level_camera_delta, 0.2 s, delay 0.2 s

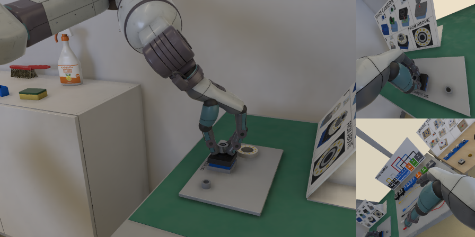R -283 124 80, 65 36 67, 56 36 -74, 119, tips 21 -14 152, 30 130 154, 6 130 155. L 92 342 684, -1 100 2, -98 0 -21, 15, tips 22 -38 153, 34 -73 154, 9 -73 155. Camera 406, -1 37 93, 100 4 0

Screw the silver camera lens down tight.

R501501499500500500500 L500500499498578500485t501488497i499505498m500506498
